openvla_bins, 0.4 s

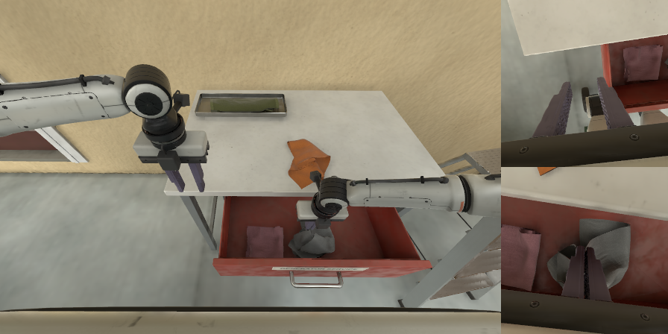R 203 199 656, 5 54 84, 100 -2 -4, 3. L -151 48 491, 0 62 78, 100 0 -1, 41. Base. Head 0 52. Camera 1329, 0 -62 -79

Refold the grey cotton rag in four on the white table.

131 125 119 128 126 130 11 128 128 128 128 128 128 81 128 128 128 128 128
